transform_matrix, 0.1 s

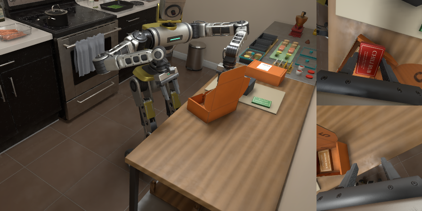R 445 -278 1019, 40 17 -90, 7 -99 -15, 60. L 458 97 966, 0 1 -100, 93 38 0, 54. Base. Camera 1255 -1028 1684, -64 53 -56, 60 80 7
right matrix: 0.914 0.067 0.401 0.445 -0.002 -0.986 0.169 -0.278 0.407 -0.155 -0.900 1.019; gripper: 0.060
left matrix: -0.379 0.925 -0.002 0.458 0.925 0.379 0.005 0.097 0.005 0.000 -1.000 0.966; gripper: 0.054
base: 0.000 0.000 0.000

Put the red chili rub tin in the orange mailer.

right matrix: 0.913 0.067 0.402 0.445 -0.002 -0.985 0.170 -0.278 0.407 -0.156 -0.900 1.019
left matrix: -0.230 0.973 0.000 0.462 0.973 0.230 -0.003 0.042 -0.003 -0.001 -1.000 0.964; gripper: 0.051
